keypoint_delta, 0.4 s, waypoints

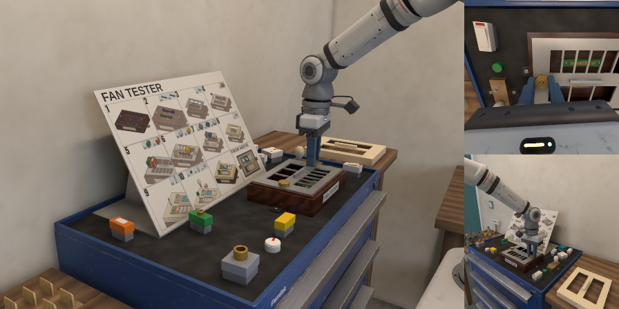R 204 328 984, 0 100 0, -47 0 -89, 23. Camera 389, 0 30 95, 100 -1 0

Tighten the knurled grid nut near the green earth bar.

R500500500460500516540500483
